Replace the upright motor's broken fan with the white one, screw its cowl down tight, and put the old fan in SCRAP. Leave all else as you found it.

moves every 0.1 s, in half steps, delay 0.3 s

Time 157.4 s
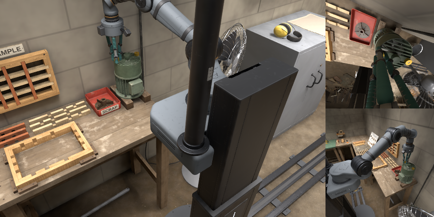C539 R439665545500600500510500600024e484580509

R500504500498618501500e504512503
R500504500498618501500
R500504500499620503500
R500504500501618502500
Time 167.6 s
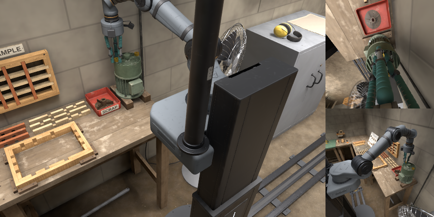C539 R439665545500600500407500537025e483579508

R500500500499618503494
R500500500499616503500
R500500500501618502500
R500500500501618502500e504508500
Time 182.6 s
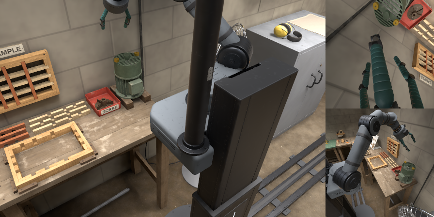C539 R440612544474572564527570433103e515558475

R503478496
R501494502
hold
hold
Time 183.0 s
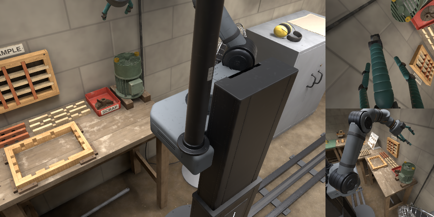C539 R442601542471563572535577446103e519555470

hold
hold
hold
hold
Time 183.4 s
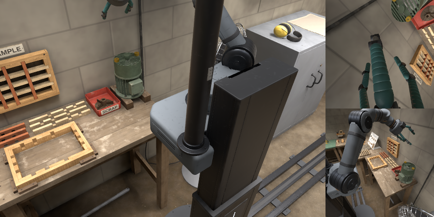C539 R442601542471564572535577446103e519555471

hold
hold
hold
hold
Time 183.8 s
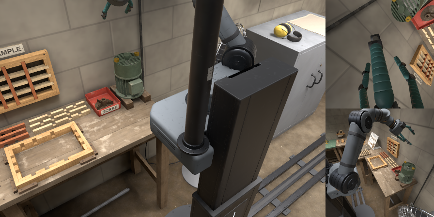C539 R442601542471564572535577446103e519555471

hold
hold
hold
hold
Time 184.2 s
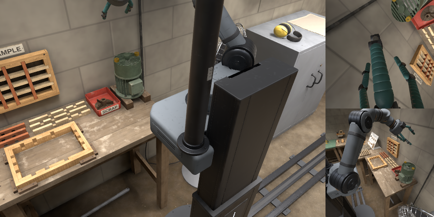C539 R442601542471564572535577446103e519555471

done
